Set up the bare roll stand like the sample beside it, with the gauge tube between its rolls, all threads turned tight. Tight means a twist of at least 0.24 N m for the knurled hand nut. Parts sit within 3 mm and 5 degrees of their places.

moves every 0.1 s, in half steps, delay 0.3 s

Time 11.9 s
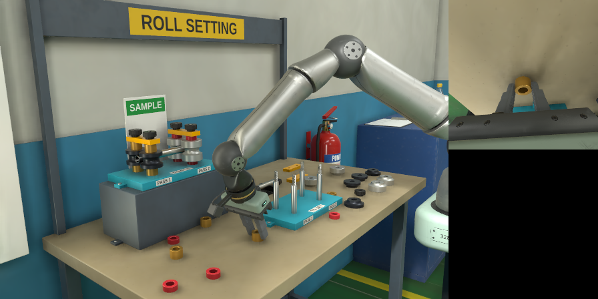C511 R516602482528591531426500567029e568496490

R501474502
R503446508
R511418524e536456520
R519402545
R529402567
R534414583
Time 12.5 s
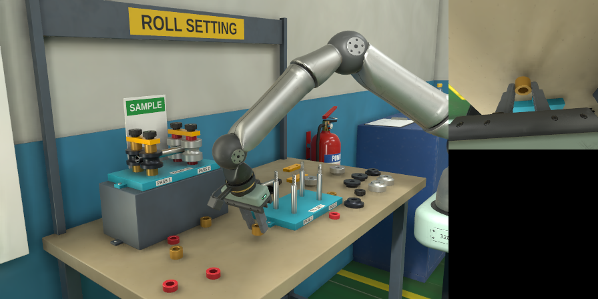C511 R517594484528591531426500567029e573490492

R539426594
R542436599
R541454597
R537472588
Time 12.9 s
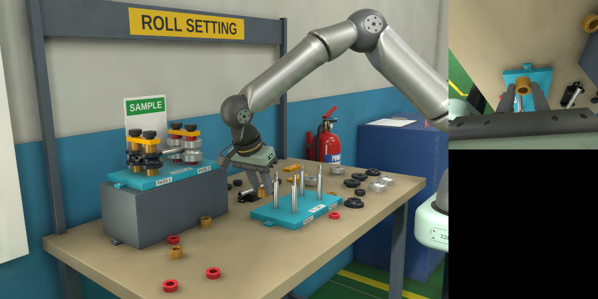C511 R523574500528591531426500567029e587477498

R527496561
R515514535e505500518
R504514514
R500506504
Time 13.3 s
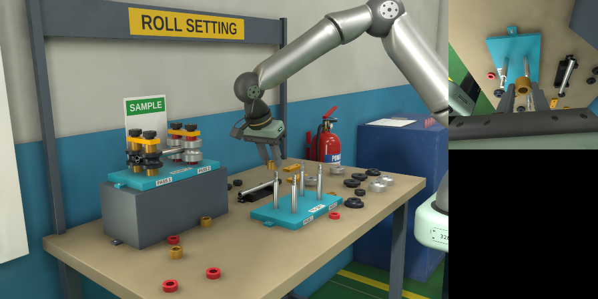C511 R531565518528591531426500567029e595472502

hold
hold
R500510500
R502520499
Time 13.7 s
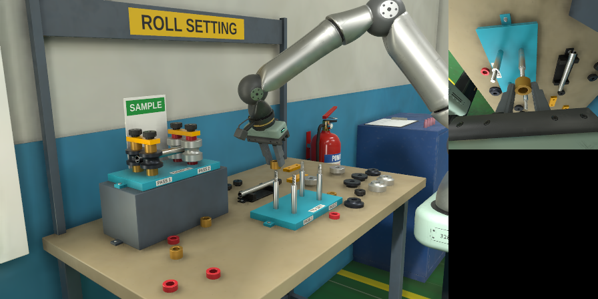C511 R533568523528591531426500567029e596472505

R500530500
R500534500
R500532500
R500530500
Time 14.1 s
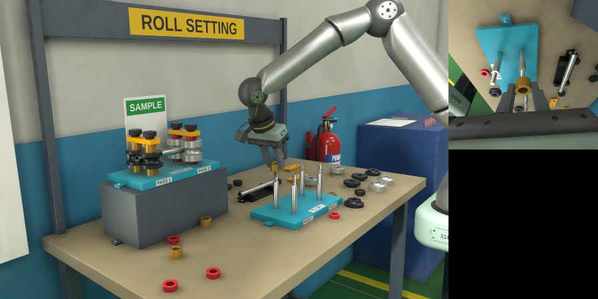C511 R533570523528591531426500567029e595473505

R500534500
R500540500
R500552500
R499560498
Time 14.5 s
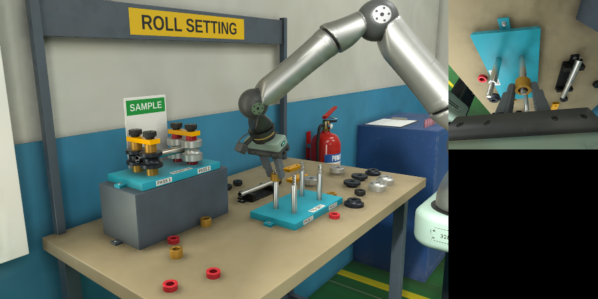C511 R533578523528591531426500567029e591476506

R499558498
R500548500
R500536500e485518510
R500524500e489514509
